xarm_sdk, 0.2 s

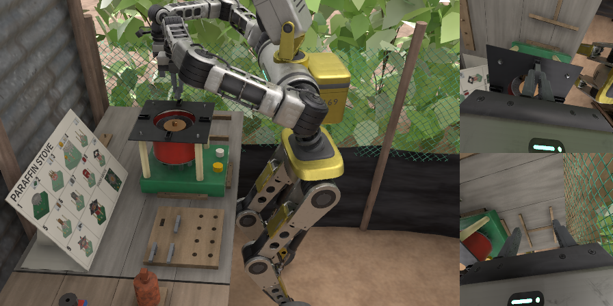R 423 -364 236, 0 0 -100, -20 -98 0, 64. L 375 -138 273, 0 0 -100, -98 19 0, 9. Base. Camera 363 1114 947, -10 -79 -60, -99 13 0
right.set_servo_cartesian([423.1, -363.5, 236.0, 179.8, 0.2, -11.5])
right.set_gripper_position(492)
left.set_servo_cartesian([374.7, -137.7, 273.3, 179.9, 0.1, -101.1])
left.set_gripper_position(71)
base.move(0.0, 0.0, 0.0)

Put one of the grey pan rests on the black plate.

right.set_servo_cartesian([423.0, -363.3, 236.1, 179.8, 0.2, -11.5])
left.set_servo_cartesian([374.8, -139.2, 271.7, 180.1, 0.0, -101.2])
left.set_gripper_position(48)
